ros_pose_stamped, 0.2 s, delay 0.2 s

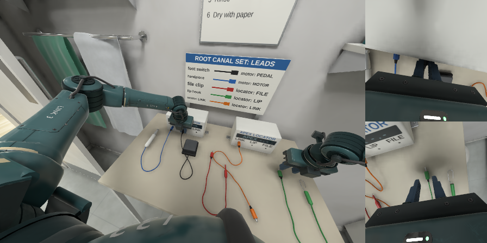R 479 -272 921, 31 0 -95, -1 -100 0, 30. L 575 186 893, 32 0 -95, 1 -100 0, 12. Base. Camera 111 29 1352, 74 26 -63, 33 -94 0
right_pose: {position: {x: 0.4794, y: -0.2720, z: 0.9208}, orientation: {x: 0.988, y: -0.003, z: 0.156, w: 0.000}}
right_gripper: {position: 0.0305}
left_pose: {position: {x: 0.5754, y: 0.1862, z: 0.8934}, orientation: {x: 0.987, y: 0.003, z: 0.160, w: 0.000}}
left_gripper: {position: 0.0125}
base: {forward: 0.0000, left: 0.0000, turn_left: 0.000}

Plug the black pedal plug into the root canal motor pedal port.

right_pose: {position: {x: 0.4860, y: -0.2733, z: 0.8874}, orientation: {x: 0.988, y: 0.001, z: 0.156, w: -0.001}}
left_pose: {position: {x: 0.5736, y: 0.1856, z: 0.8934}, orientation: {x: 0.987, y: 0.003, z: 0.160, w: 0.000}}
left_gripper: {position: 0.0304}
base: {forward: -0.0002, left: 0.0000, turn_left: 0.000}
